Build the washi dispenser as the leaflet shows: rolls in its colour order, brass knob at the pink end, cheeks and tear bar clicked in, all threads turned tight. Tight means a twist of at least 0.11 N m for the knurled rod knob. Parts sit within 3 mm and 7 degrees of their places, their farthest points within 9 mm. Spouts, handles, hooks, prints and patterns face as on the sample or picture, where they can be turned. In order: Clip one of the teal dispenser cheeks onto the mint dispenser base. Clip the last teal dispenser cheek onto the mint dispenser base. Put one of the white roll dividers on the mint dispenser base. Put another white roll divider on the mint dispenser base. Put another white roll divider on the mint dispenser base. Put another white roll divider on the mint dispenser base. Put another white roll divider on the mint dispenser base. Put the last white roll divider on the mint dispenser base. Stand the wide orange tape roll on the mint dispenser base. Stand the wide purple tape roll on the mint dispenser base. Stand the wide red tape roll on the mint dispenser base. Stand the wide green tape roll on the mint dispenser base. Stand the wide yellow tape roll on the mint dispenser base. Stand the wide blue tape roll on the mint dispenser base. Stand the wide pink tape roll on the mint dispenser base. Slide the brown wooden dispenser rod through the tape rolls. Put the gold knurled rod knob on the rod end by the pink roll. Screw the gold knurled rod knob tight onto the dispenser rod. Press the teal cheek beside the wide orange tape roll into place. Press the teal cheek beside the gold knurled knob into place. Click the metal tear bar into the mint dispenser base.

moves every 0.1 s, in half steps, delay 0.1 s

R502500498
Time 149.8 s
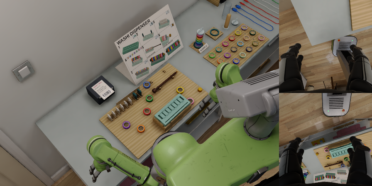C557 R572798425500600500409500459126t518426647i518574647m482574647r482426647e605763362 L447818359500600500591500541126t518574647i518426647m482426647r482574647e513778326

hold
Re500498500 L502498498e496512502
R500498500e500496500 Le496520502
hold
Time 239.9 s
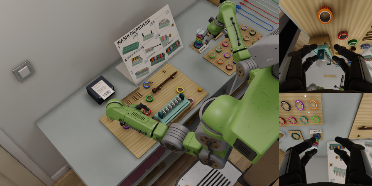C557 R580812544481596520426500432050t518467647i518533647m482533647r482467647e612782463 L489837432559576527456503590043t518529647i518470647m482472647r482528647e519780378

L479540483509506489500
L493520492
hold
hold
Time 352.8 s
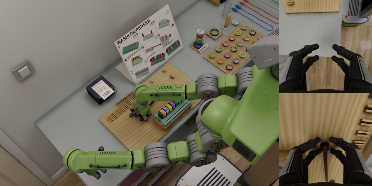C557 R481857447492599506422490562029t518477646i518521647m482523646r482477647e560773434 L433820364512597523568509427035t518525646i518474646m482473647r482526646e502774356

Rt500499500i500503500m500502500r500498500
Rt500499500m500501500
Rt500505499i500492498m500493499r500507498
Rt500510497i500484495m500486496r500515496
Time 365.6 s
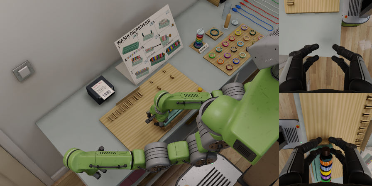C557 R502838430485598515432479570016t518484647i518516647m482519648r482482648e588778425 L433820364512597523568509427035t518525646i518474646m482473647r482526646e502774356

Rm500490497r500509497
Rm500490496
Rm500489496
Rt500497500i500503500m500492496r500507497
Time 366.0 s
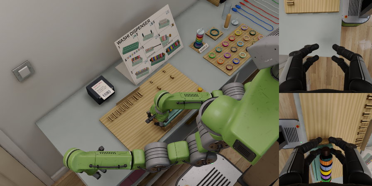C557 R502838430486598515432479570016t518484647i518516647m482519647r482482648e589778425 L433820364512597523568509427035t518525646i518474646m482473647r482526646e502774356

Rt500491500i500509500m500498497r500500497
Rt500491500i500509500m500500497r500498497
Rm500501498r500498498
Rm500502499r500497499
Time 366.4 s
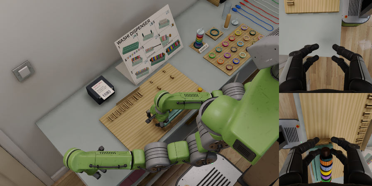C557 R502838430486598515432479570032t518476647i518524647m482520645r482480645e589778425 L433820364512597523568509427035t518525646i518474646m482473647r482526646e502774356

Rm500503500r500496501
Rm500504501
Rm500504502r500497502
R502494500
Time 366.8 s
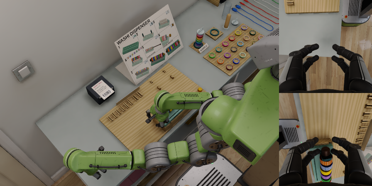C557 R502838430486598515432479570035t518474647i518525647m482523645r482476646e589778425 L433820364512597523568509427035t518525646i518474646m482473647r482526646e502774356

R502478500
R502460500
R502444500
R506434504500494498500
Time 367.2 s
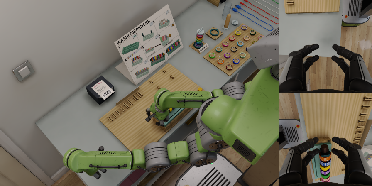C557 R502833430485598515432479570035t518474647i518525647m482525647r482474647e589777425 L433820364512597523568509427035t518525646i518474646m482473647r482526646e502774356

R519428517500480496500
R536430534502464494500e521488513
R558448556502450494500e541502519
R577470575499442492500e556508524
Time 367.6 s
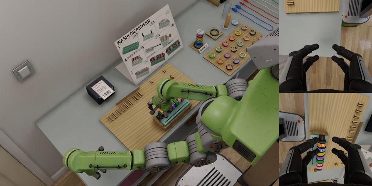C557 R507819435485598513420480557035t518474647i518525647m482525647r482474647e591773427 L433820363512597523568509427035t518525646i518474646m482473647r482526646e502774356

R588494584499438490500e562514522
R592510588501438490500e559522518 Le498500500
R592524588503438490500
R588532586501438490500
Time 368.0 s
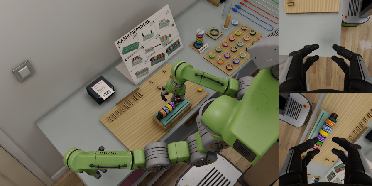C557 R524818452486599507403485518035t518474647i518525647m482525647r482474647e604776431 L434820364512597523568509427035t518525646i518474646m482473647r482526646e502774356

R588540584501438490500
R588546582501438490500
R586550580501438490500
R584554581501438490500
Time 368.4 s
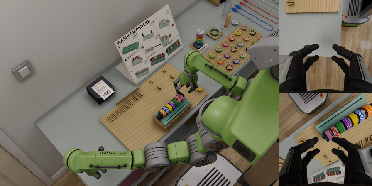C557 R542826468491600502404491474035t518474647i518525647m482525647r482474647e613781432 L433820364512597523568509427035t518525646i518474646m482473647r482526646e502774356

R579560579503438490500
R573566571503440492500
R562570558501446492500
R549568545501452492500
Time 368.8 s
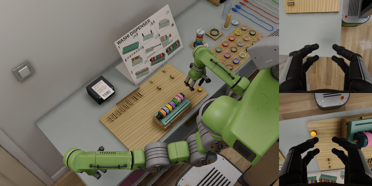C557 R557839484496600500423497436035t518474647i518525647m482525647r482474647e616788433 L433820364512597523568509427035t518525646i518474646m482473647r482526646e502774356

R534554530502464494500
R521538519502478496500
R511518507502490500500
R504506502502496500500
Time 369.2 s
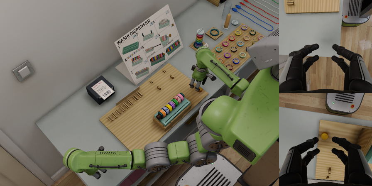C557 R563849489500600499440499420035t518474647i518525647m482525647r482474647e616793434 L433820364512597523568509427035t518525646i518474646m482473647r482526646e502774356

hold
hold
hold
R502510500
R502522502
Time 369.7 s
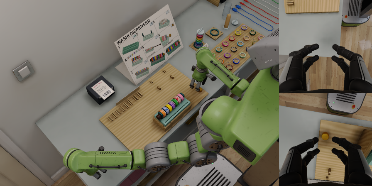C557 R563849489500600500441500420035t518474647i518525647m482525647r482474647e617793434 L433820364512597523568509427035t518525646i518474646m482473647r482526646e502774356

R502528502
R502526502
R504522500
R504518498
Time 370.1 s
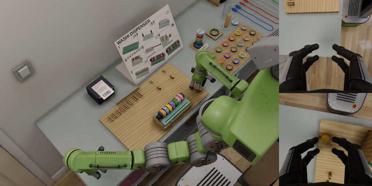C557 R563854490500600500441500420035t518474647i518525647m482525647r482474647e616795434 L433820364512597523568509427035t518525646i518474646m482473647r482526646e502774356

R502510500
R502504500
hold
hold
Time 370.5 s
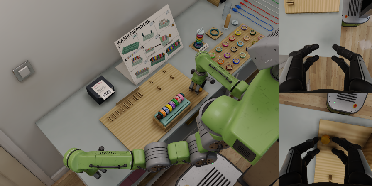C557 R564857490500600500441500420035t518474647i518525647m482525647r482474647e617795434 L433820364512597523568509427035t518525646i518474646m482473647r482526646e502774356

Rt500503500i500496500m500497500r500503500
Rt500505500i500494500m500495500r500506500
Rt500505500i500494500m500495500
Rt500505500i500494500m500495500r500506500
Rt500505500i500494500m500495500r500506500
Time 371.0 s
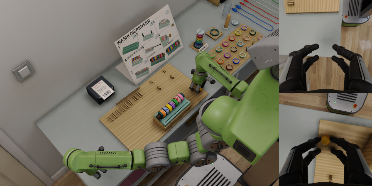C557 R564857490500600500441500420026t518479647i518521647m482521647r482479647e617795434 L433820364512597523568509427035t518525646i518474646m482473647r482526646e502774356

Rt500501500i500499500m500495500r500506500
Ri500500499m500495500r500506500
Rt500500499m500495500r500506500
Rm500495500r500506499
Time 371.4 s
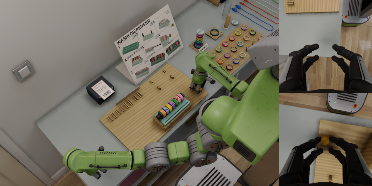C557 R564857490500600500441500420024t518480647i518520647m482516647r482486647e617795434 L433820364512597523568509427035t518525646i518474646m482473647r482526646e502774356

Rm500495500r500506500
Rm500495500r500506500
Rm500495500r500505500
Rm500495500
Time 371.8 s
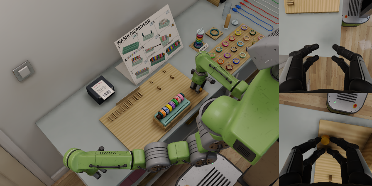C557 R564857490500600500441500420024t518480647i518520647m482510647r482493647e617795434 L433820364512597523568509427035t518525646i518474646m482473647r482526646e502774356

Rt500504499i500493498m500495497r500506497
Rt500510496i500484494m500486492r500515492
Rt500510497i500486495m500487493r500514493
Ri500487495
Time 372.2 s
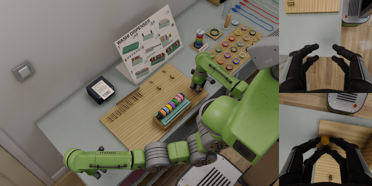C557 R564857490500600500441500420021t518481646i518518646m482507646r482495646e617795434 L433820364512597523568509427035t518525646i518474646m482473647r482526646e502774356

Rt500510497i500486495m500487494r500514493
hold
Rt500510496m500486493r500515492
Rt500511496i500485494
R502496500i500484494m500485493r500516492 L506498502
R502480500500500502500i500483493m500484492r500517491 L517498515500500502500
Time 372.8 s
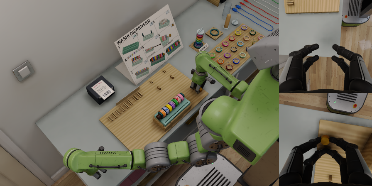C557 R564857490500600500441500420020t518482646i518518646m482507646r482496646e617795434 L433820364512597523568509427035t518525646i518474646m482473647r482526646e502774356

R500464502500498506500t500512495 L534500532498500504500e535510516
R495464508503488518500e510502493 L558502552496500504500e560514524
R489472513504476532500e517516487 L575504571496498506500e541506517
R483478513503466542500t500512495i500482493m500482491r500518490 L590508586496498506500
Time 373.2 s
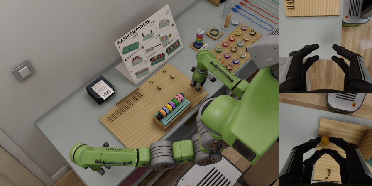C557 R562852490495600501443498418020t518482646i518518646m482507646r482496646e618794433 L439821369510597522568509427035t518525646i518474646m482473647r482526646e509776359

R477474512505464548500t500514494i500479491m500480489r500521488 L594506592495498508500
R474476506505462548500t500516493i500476489m500477487r500523486 L598510592495498508500
R474476500505462550500t500518492i500473488m500475485r500526484 L594510592496500506500
R474474496505462550500t500519492i500472487m500474484r500527483 L594514592496500506500
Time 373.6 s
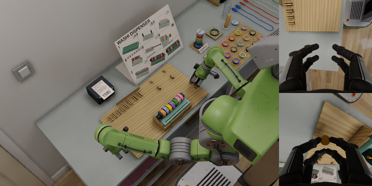C557 R557847492464593499468486406019t519483646i518517646m482506645r482496646e622797429 L458822387504598518568511428035t518525646i518474646m482473647r482526646e528783364

R473476490505464550500 L595514594496498506500
R475476486505462550500 L595514594496498506500
R479478481505462550500 L594516592496500506500
R480478477505462550500 L594520592496500506500
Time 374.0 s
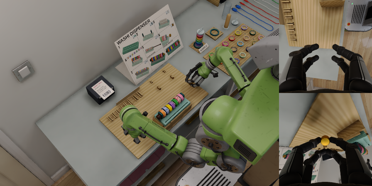C557 R550842491435575488500485401018t519483646i518517646m482506645r482496646e623799428 L477825406498599514568512428035t518525646i518474646m482473647r482526646e543790364

R480478475505464550500 L594522590496498506500
R484480471505462548500 L584526583498498506500
R486482469505462548500 L569530570498500506500
R490484467505462550500 L547534545
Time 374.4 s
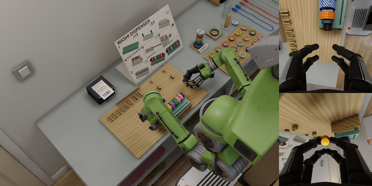C557 R546837485419551471530494405018t519483646i518517646m482506645r482496646e622801431 L495830424492599511568513428035t518525646i518474646m482473647r482526646e548794363

R494484464505464550500 L526534522
R502486464505464550500 L509530507
R506488464505462548500 L502522502502500500500
R510492467505464544500 L500512500
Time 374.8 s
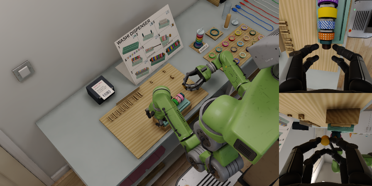C557 R544833478416523451553513416018t519483646i518517646m482506645r482496646e620802437 L502837431491599510568514428035t518525646i518474646m482473647r482526646e548798363

R512496471503470538500
R511498479502478528500
R509498485501484520500t500513494i500481492m500481490r500519489
Rt500507497i500489496m500488495r500512494
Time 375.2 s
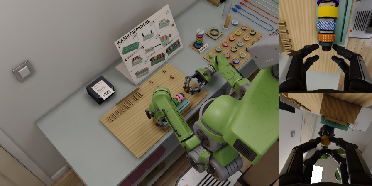C557 R546832472425503434563531429018t519483646i518517646m482506645r482496646e617802445 L502838431490599510568514428035t518525646i518474646m482473647r482526646e549798363

L502500496
hold
hold
hold
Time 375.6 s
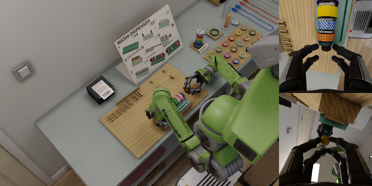C557 R547831471427500431565534432020t519482646i518517646m482507646r482496646e616801447 L502838431490599511568514428035t518525646i518474646m482473647r482526646e549798363

hold
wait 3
R500498496 L500500496
L498500496
hold
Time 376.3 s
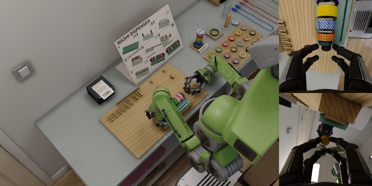C557 R547831471427500431565534432020t519482646i518518646m482507646r482496646e616801447 L502838431491599510568514428035t518525646i518474646m482473647r482526646e549798363

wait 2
Rt500511496i500484494m500484492r500516492 Lt500496500i500504500m500506499r500496500
Rt500512496i500483494m500483492r500517491 L500498496
Lt500496500i500504500r500496500
Lt500496500i500504500m500504500r500496500
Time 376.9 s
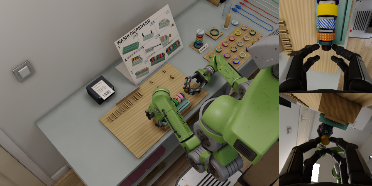C557 R547831471427500431565534432019t519482646i518517646m482507646r482496646e616801447 L502838430491599510568514428029t518522646i518477646m482477646r482524646e549798363

Lt500496500i500504500m500504500r500496500
Lt500496500i500504500r500496500
Lt500501500i500499500m500504500r500496500
R500500498 Lm500504500r500496500
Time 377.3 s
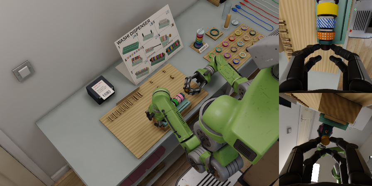C557 R547831471427500431565534432019t519483646i518518646m482507646r482496646e616801447 L501838430491599511568514428023t518519647i518480647m482482646r482519646e549798362

R498506496 Lm500504501r500496501
R496512494 Lm500504500r500496500
R494514494 Lm500505500r500495500
R494514496 Lm500505500r500495500
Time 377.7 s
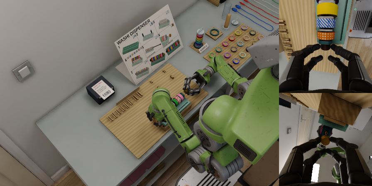C557 R546833470427500431565534432019t519483646i518518646m482507646r482496646e616802447 L501838430491599510568514428026t518520646i518479646m482486647r482514647e549798362

R494512496 Lm500505500r500495500
R496512494 Lm500505500r500495500
R495506492 Lm500505500r500495500
R493500492 Lt500496499i500506498m500506497r500494497
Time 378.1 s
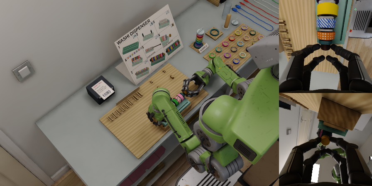C557 R545836470427500431565534432019t519483646i518518646m482507646r482496646e615802448 L501838430491599510568514428026t518520646i518479646m482492647r482509647e549798362

R493498492 Lt500484495i500522492m500520489r500480489
R495498492 Lt500499500i500501500m500502499r500498499
R495500492 Lt500490496i500514495m500516492r500484492
R493498492i501482493m500483491 Lt500480490i500528486m500529482r500471482
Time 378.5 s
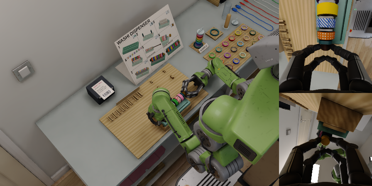C557 R543836469427500431565534432019t519483646i518518646m482507646r482496646e615802447 L501838430491599510568514428021t518518646i518481646m482495646r482506646e549798362

R496498496494500494500i501482493 Lt500473486i500537479m500537474r500463474
R498498498487500487500i501482493 Lt500475487i500536480m500536474
R498498500481500481500t500514494i501478491m500479489r500521488
R498498500476500478500t500511496i501482493m500483492r500517491
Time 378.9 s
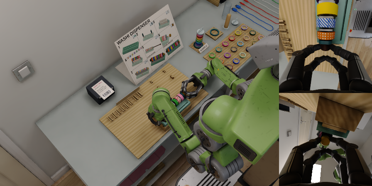C557 R542836468427500431566528430019t519483646i518518646m482506646r482496646e615802447 L501838430491599510568514428019t518517645i518482645m482496645r482505645e549798362

R496498502474500476500i501482494
R496498502474500476500i501483494
R496498500474500474500i501482493
R496498500474500474500t500514494i501478491m500479489r500521488 L500500498
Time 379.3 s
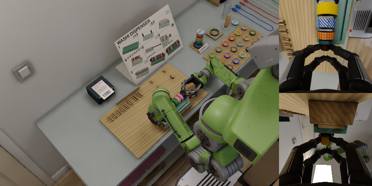C557 R542836469427500431569504427019t519483646i518518646m482507646r482496646e614801448 L501838430491599510568514428019t518517645i518482645m482496645r482505645e549798362

R496498502474500476500t500513495i501480492m500481490r500519490
R498498502474500476500t500511495i501482493m500483491r500518491
R498500502474500476500t500511496i501482493
R498500502474502476500i501483494
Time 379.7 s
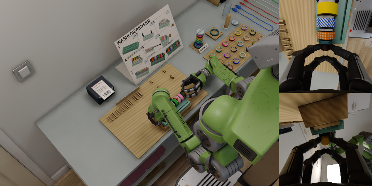C557 R541836469428500431567478429019t519483646i518517646m482506646r482496646e613801449 L501838430491599510568514428019t518517645i518482645m482496645r482505645e549798362

R496500502474502476500i501483493
R498500500474500476500i501482493
R498500502474500476500i501482493
R498502502474500476500t500514494i501479491m500479489r500521488
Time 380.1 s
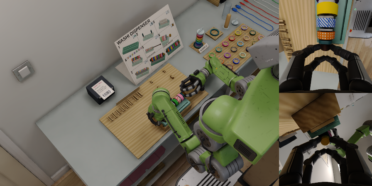C557 R540836470427500431561454436019t519482646i518517646m482506646r482496646e613800451 L501838430491599510568514428019t518517645i518482645m482496645r482505645e549798362

R498502500478500477500t500512495i501483493m500483491r500518490
R498500500483500483500i501483493
R500500500489500491500i501483494
R500500498496500496500i501482494
